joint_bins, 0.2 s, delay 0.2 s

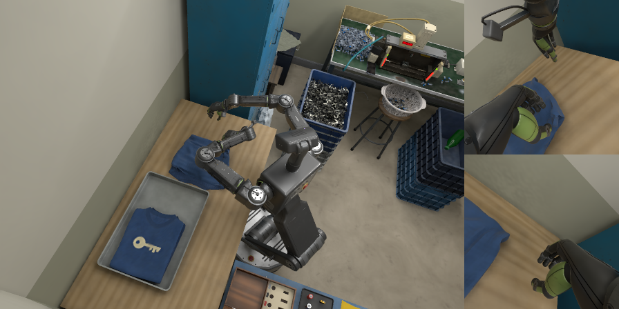R joints 95 23 -99 71 78 -52 31, 644 -66 930, 0 0 -100, 92 40 0, 33, tips 15 23 124, 21 70 125, 4 71 125, -13 71 122, -28 73 109. L joints 96 13 -95 112 60 -98 117, 437 -20 935, 2 -6 -100, -96 -29 0, 33, tips 15 -23 124, 21 -71 125, 4 -71 125, -13 -71 121, -27 -73 109. Torso joints 363. Base. Camera -254 816 2490, 34 -42 -84, -68 -73 9

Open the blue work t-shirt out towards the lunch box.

130 135 127 145 123 126 138 69 128 125 129 128 129 129 128 127 128 128 128 128 128 128 128 133 155 123 143 127 138 113 69 128 131 129 128 127 129 128 128 128 128 128 128 128 128 128 127 128 128 128
